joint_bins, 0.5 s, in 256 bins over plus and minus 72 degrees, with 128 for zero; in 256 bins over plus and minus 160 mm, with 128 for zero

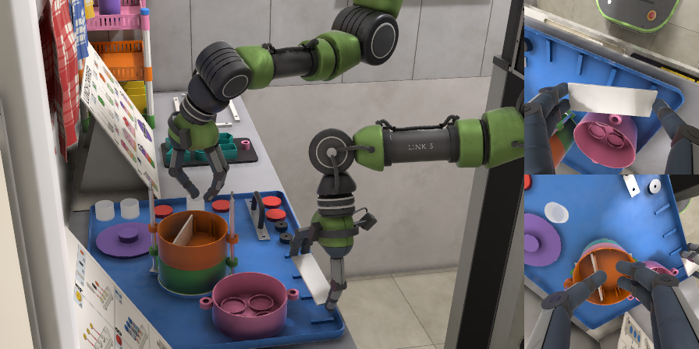R joints -29 16 79 -27 -77 -122, 545 1 170, -11 6 -99, -89 44 12, 12, tips 0 -15 145, 12 14 147, -12 14 147. L joints -15 -14 98 -22 -91 -59, 368 154 69, 14 -27 -95, -21 93 -29, 106, tips 0 62 146, 12 -61 147, -12 -61 147. Torso joints 811. Base. Camera 660 1103 761, -18 -87 -45, -98 19 2

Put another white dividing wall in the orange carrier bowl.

127 110 160 135 107 127 24 128 128 128 128 128 128 128 128 128 148 118 131 184 148 149 184 128 128 128 128 128 128 128 128 128 128 128 128 128
